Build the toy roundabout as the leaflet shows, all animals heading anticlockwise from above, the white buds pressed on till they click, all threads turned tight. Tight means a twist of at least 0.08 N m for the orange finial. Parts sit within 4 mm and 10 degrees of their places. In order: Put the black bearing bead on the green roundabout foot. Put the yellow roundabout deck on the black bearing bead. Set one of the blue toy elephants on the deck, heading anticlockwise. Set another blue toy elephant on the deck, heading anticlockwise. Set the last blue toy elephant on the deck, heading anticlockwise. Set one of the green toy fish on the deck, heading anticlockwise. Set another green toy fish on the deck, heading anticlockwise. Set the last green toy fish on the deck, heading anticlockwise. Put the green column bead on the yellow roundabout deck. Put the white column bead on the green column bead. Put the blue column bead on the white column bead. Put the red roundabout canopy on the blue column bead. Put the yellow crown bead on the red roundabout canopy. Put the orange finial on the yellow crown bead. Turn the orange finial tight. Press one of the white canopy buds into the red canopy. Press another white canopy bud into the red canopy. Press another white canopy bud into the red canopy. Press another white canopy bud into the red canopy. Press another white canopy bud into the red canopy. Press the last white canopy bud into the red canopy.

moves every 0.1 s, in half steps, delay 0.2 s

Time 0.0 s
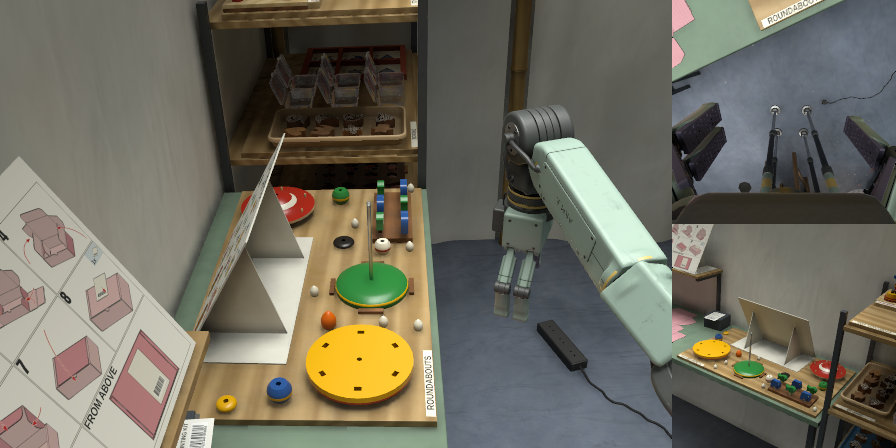C532 R560661461500600500544500590120e588629380

hold
R500494500
R500484500e500484500
R500474500e500472500
R500474500e501472498
R500486500e500484500
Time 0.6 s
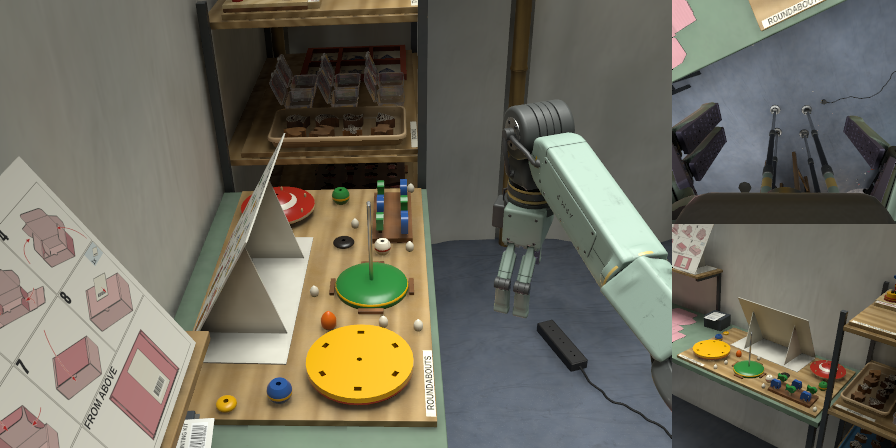C532 R560658461500600500544500590120e588628380

hold
hold
hold
B500499501
B500497502
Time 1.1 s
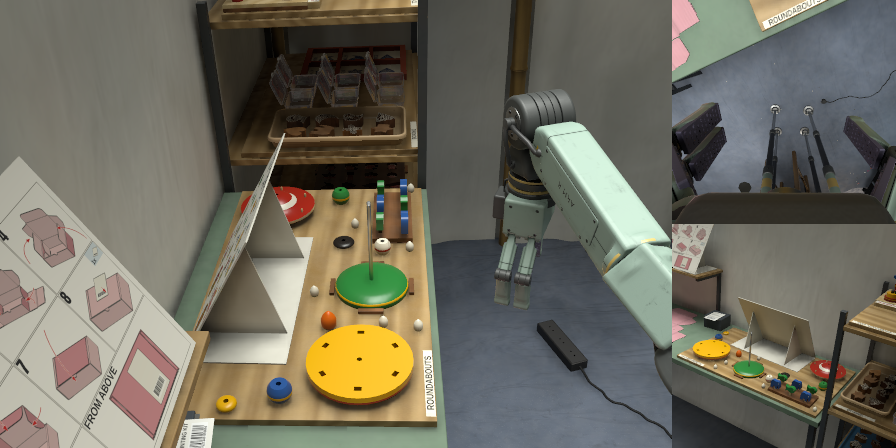C532 R560656461500600500544500590120e588624380

B501493503
B502490505
B502487507
B502485508
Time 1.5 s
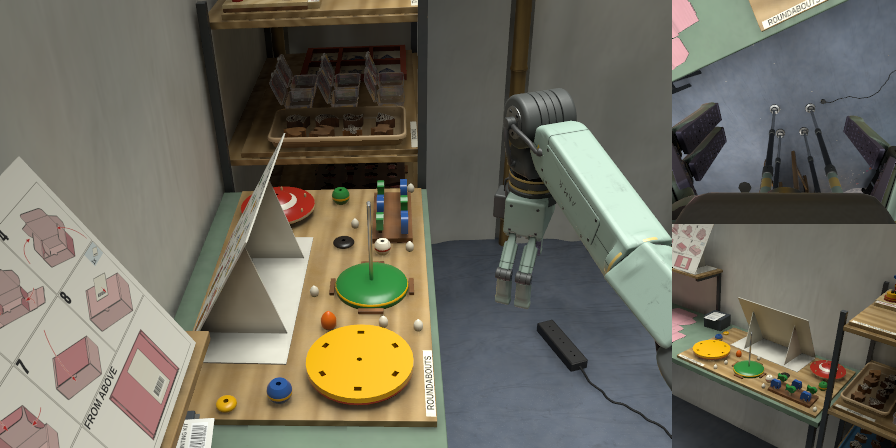C532 R561655462500600500543500590120e588624381

B503482510
B503479511
B503477513
B504475514
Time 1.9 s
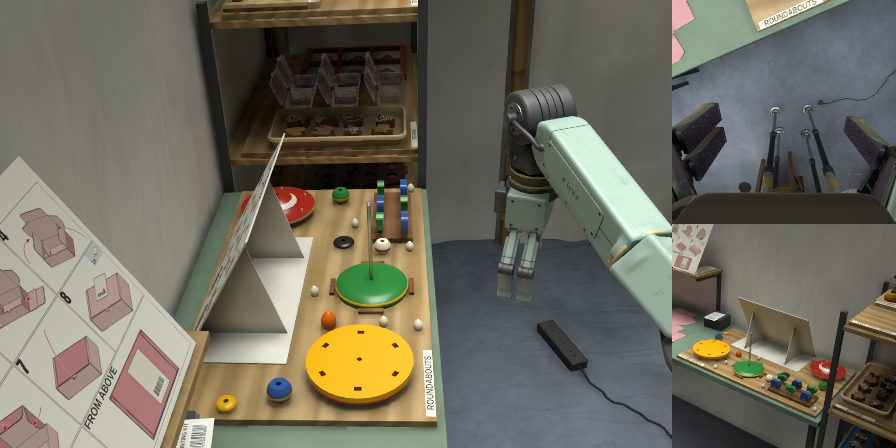C532 R561655465500600500541500591120e591624384

B505472515
B505470516
B505467518
B505465519
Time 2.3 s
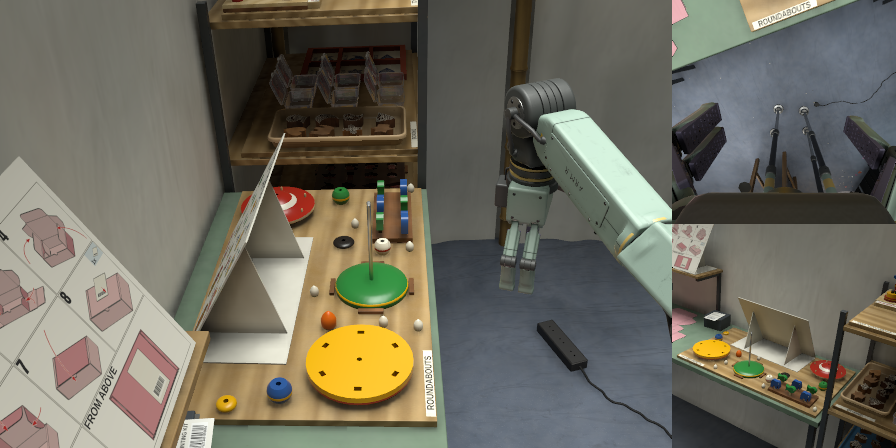C532 R563656470500600500537500593120e596624391

B506463520
B506462521
B507460522
B507460522
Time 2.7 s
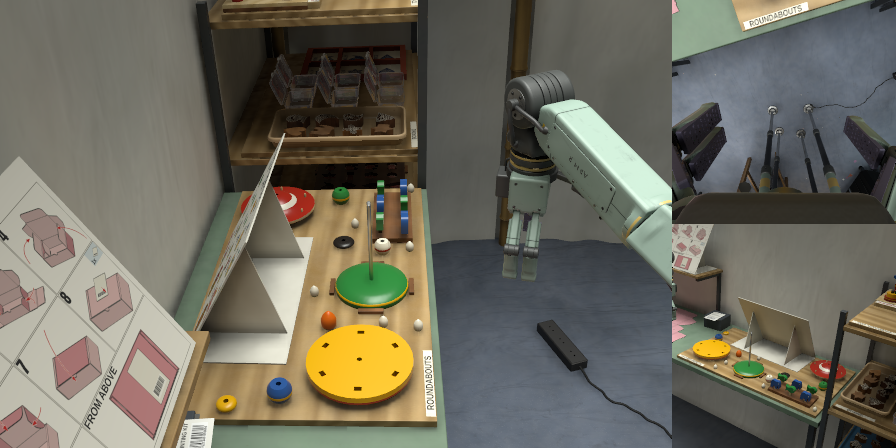C532 R564655477500600500531500595120e601624400

B507458523
B507457523
B507457523
B507456524
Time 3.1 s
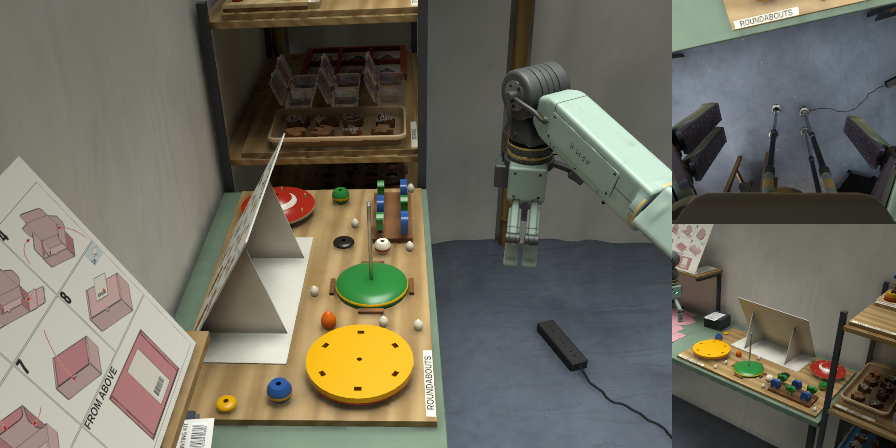C532 R565656486500600500524500597120e608624411

B507455525
B507455524
B507455525
B507455525
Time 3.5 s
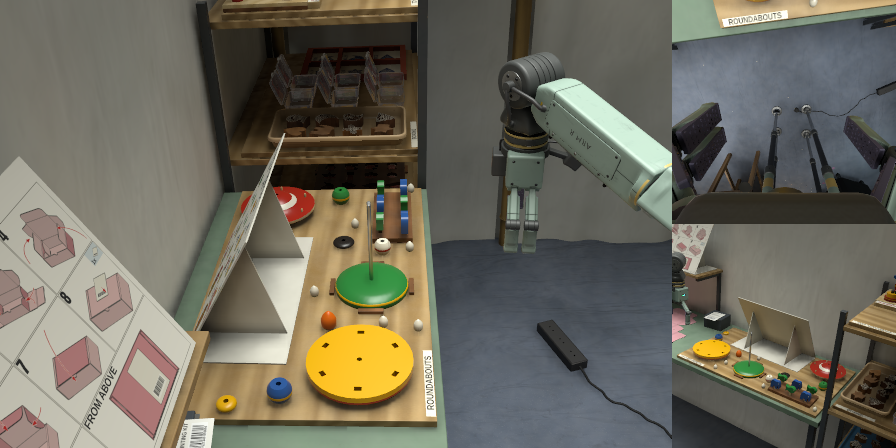C532 R565655495500600500517500599120e613624423

B508455524
B508455524
B507457523
B507458523
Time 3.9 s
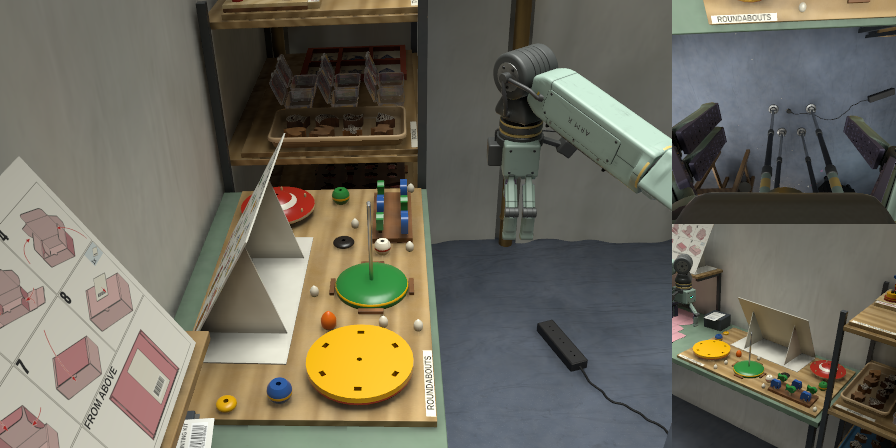C532 R565655504500600500510500600120e618624436

B506460522
B506461522
B506462521
B506463520
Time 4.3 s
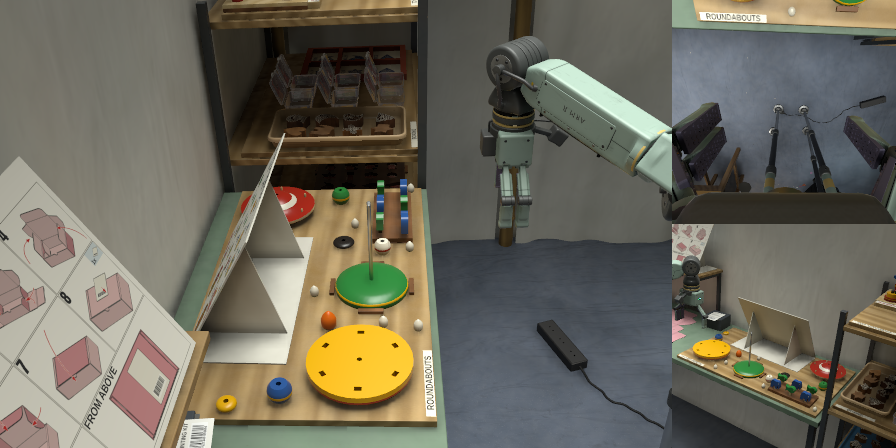C532 R564656513500600500503500600120e622624449

B506465519
B505467518
B505468517
B505471516
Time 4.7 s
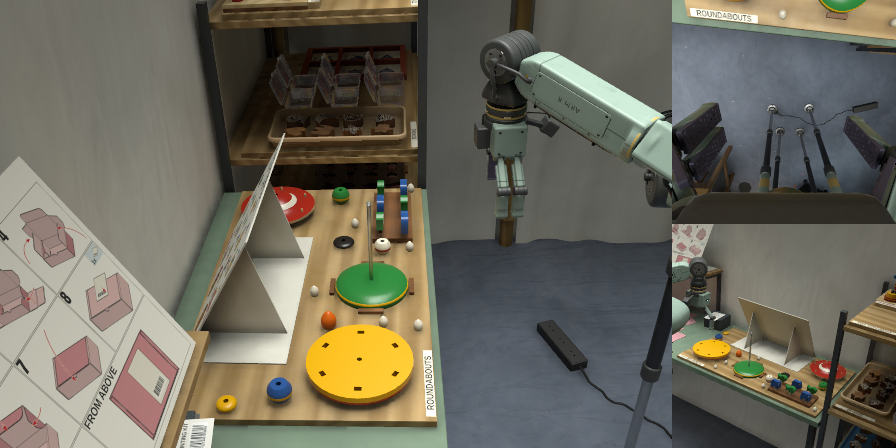C532 R563655520500600500497500600120e625624460

B504473515
B503476513
B503479511
B503481510
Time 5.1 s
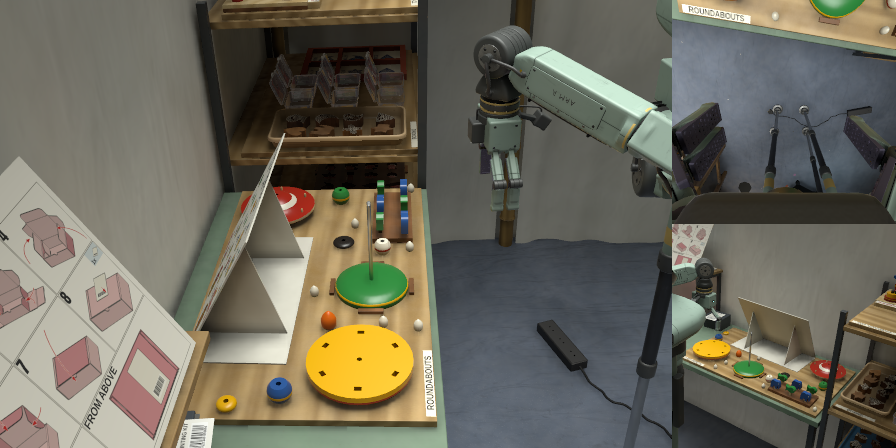C532 R561656526500600500492500600120e626624469

B503484509
B502487508
B501489506
B501492504
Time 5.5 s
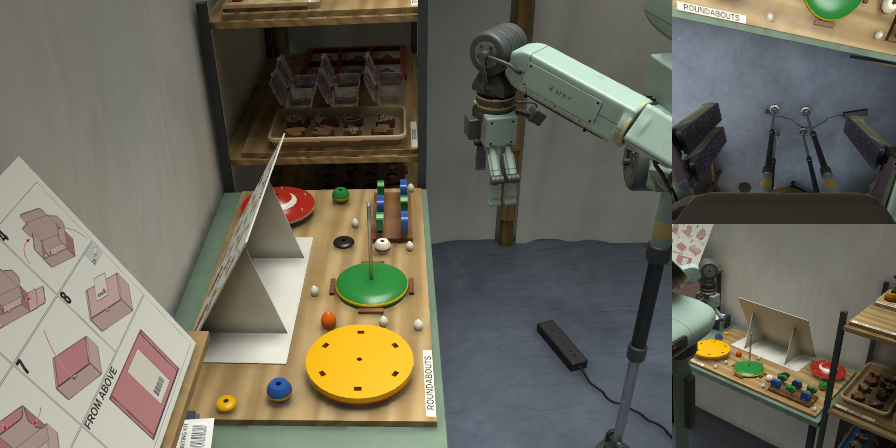C532 R560656529500600500489500599120e627624475

B501495502
hold
hold
hold
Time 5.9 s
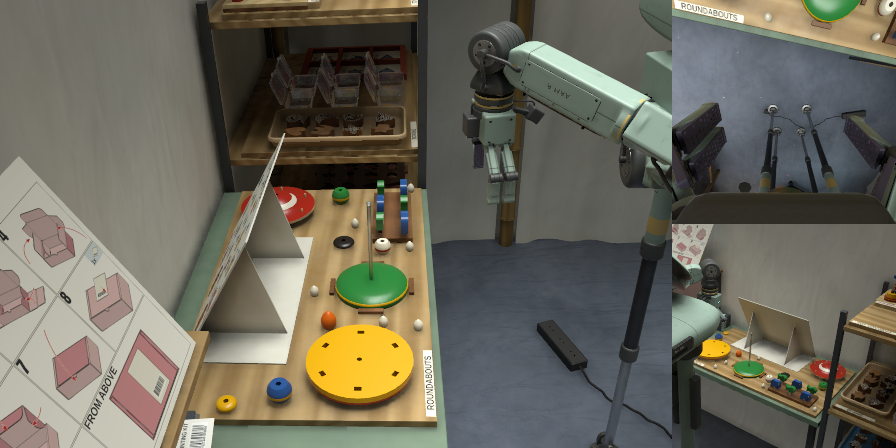C532 R560656531500600500488500599120e627624478

hold
R492498503499494502500
R481492506500486504500
R466488510501474507500
R448482514501462512500
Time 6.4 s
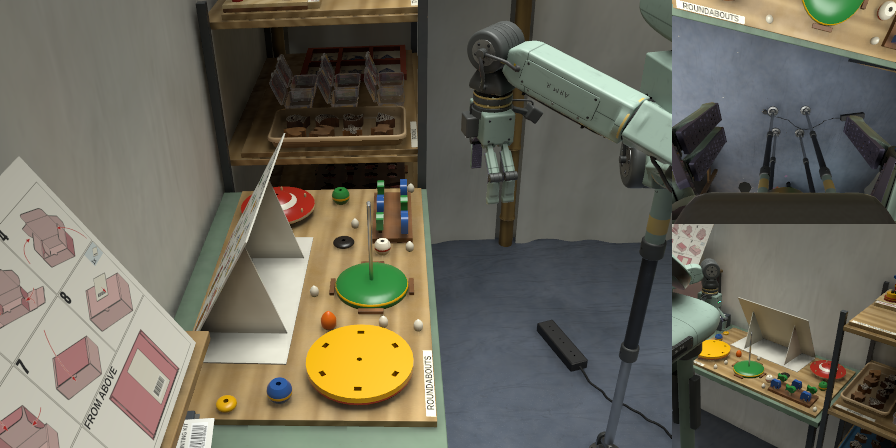C532 R559655531499600500485500599120e627623478

R428474520504448515500e462480521
R411468527507436521500e448488523
R401466528511428523500e436498524
R402464529512428524500e428510524
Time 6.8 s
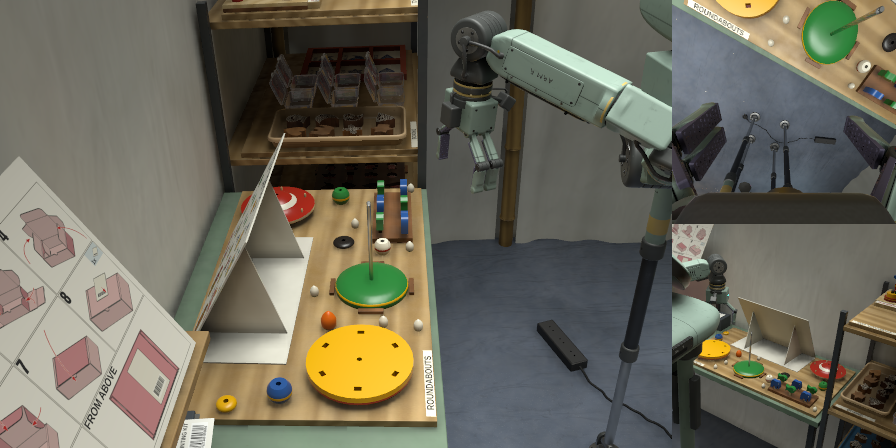C532 R546650535490600500453495588120e622618482

R400464530515428523500e428510527
R400466530518428522500e435504532
R400466530521428524500e440504535
R401464528523430525500e442508536
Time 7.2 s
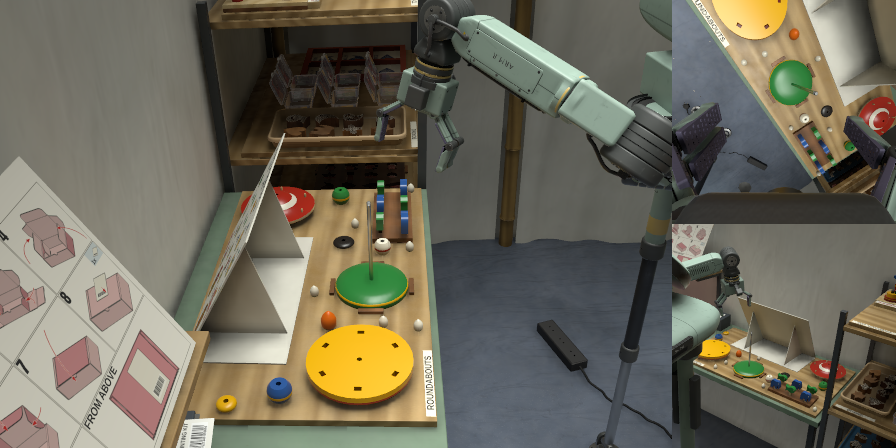C532 R524643541474597499416478550120e606619488

R401464528528432525500e441510537
R398464529529432526500e439514541
R401466528532434525500e442516545
R398464529537434525500e441518551
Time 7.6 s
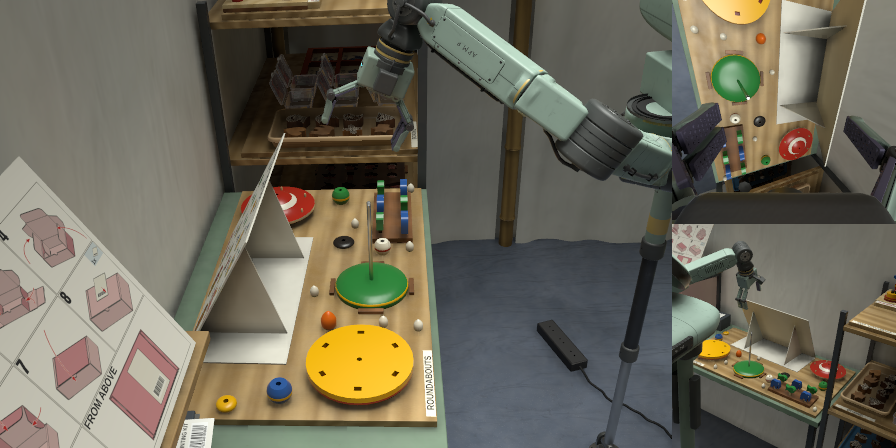C532 R502635547458591499409458496120e592620496

R398464529539436524500e446512554
R398462529541438525500e452506556
R401464528543440526500e450516560
R401464528546442525500e453516566
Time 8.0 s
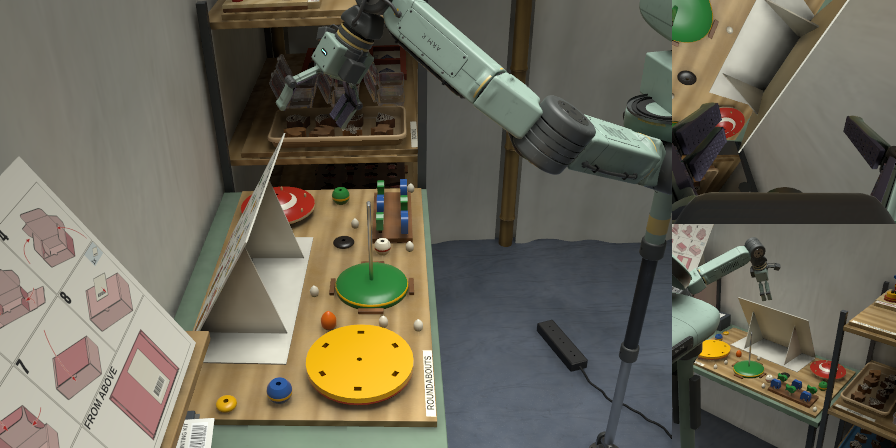C532 R480627553444583499432454443120e579622508

R401466528547444526500e461506570
R403464528547446526500
R419468524541458521500
R436476520534468517500
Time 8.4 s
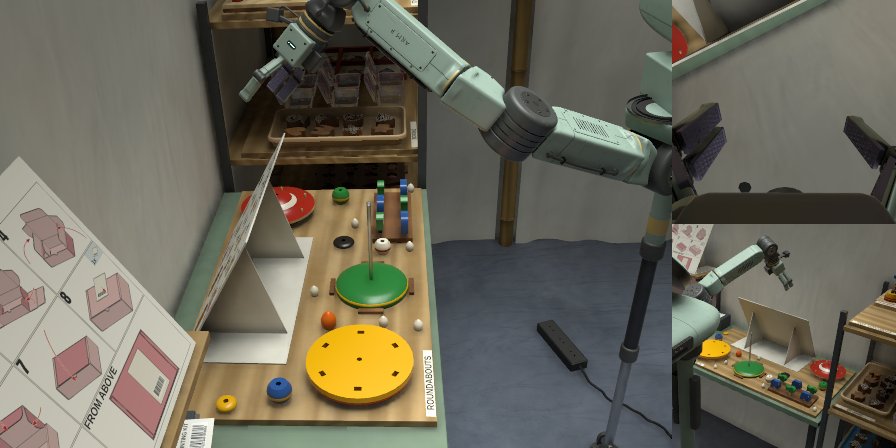C532 R458619559431572498473472408120e569624523

R459486511522480513500
R478492504512490508500
R486496502506494505500
R489496504504494504500
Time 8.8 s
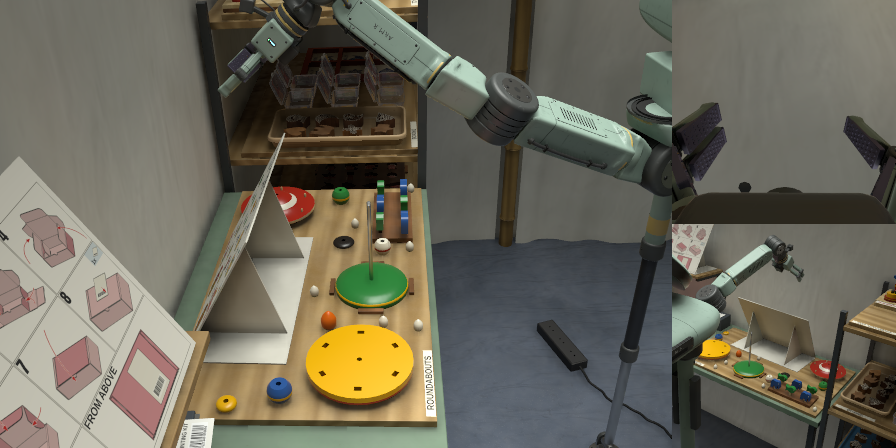C532 R447615563424565498495491400120e565623536

R492498503
hold
hold
hold
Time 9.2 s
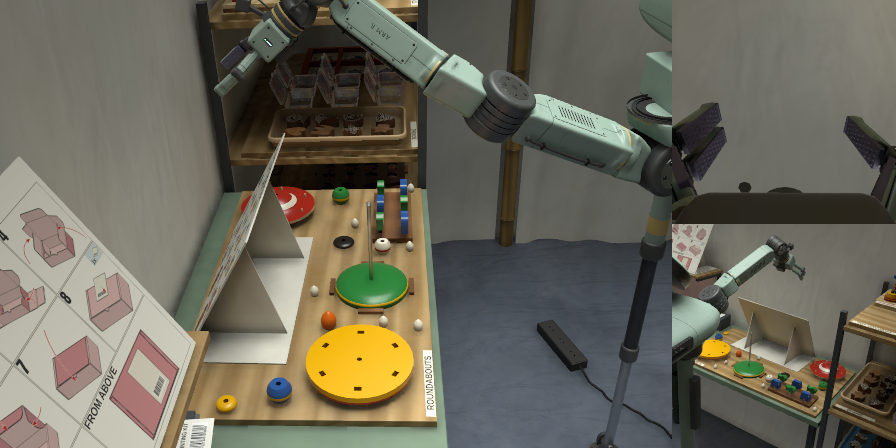C532 R445614563423564497499494400120e564623539

R516500490508494497460
R536496482519488494460
R559494467528480489460
R577494458537470485460
R589504453543462481460
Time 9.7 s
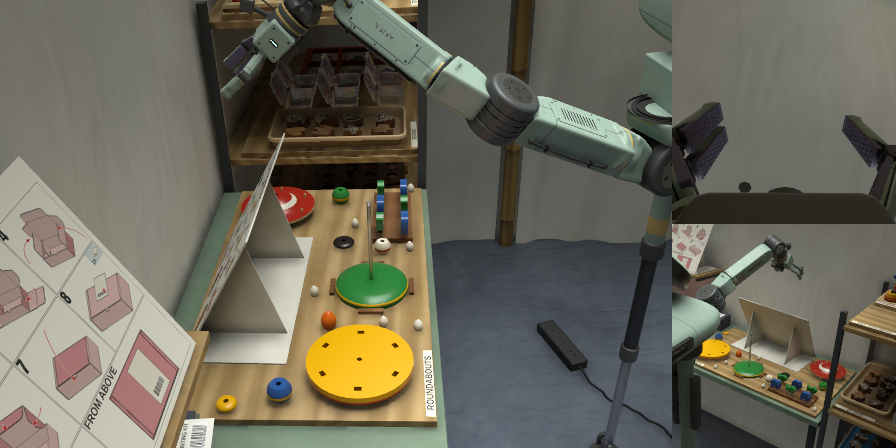C532 R448614561424565498503501400115e565623534

R590518454549456478460
R580542457551450474460
R564566467551446474460e508542448
R541590480547446474460e497556461
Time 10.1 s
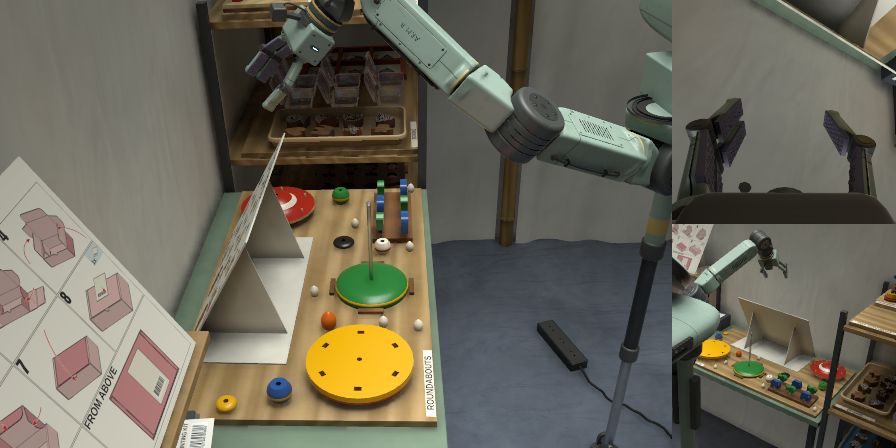C532 R467614552433574501531529410080e572624518

R523606489542448474500e495560470
R513612496538450474500e492562480
R507612499532452476500e487562489
R504614500530450477500
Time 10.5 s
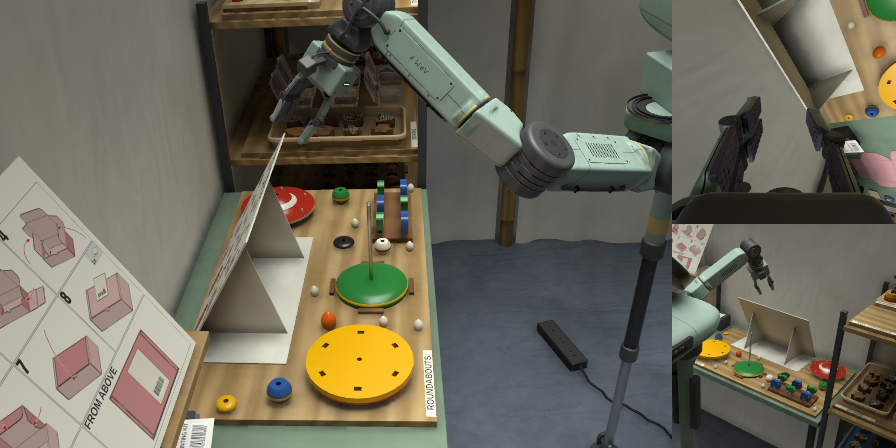C532 R477632547446584504568547444044e573635508

R503612499528452476500
R503612499528450476500
R503612499525448477500
R503612499521448477500
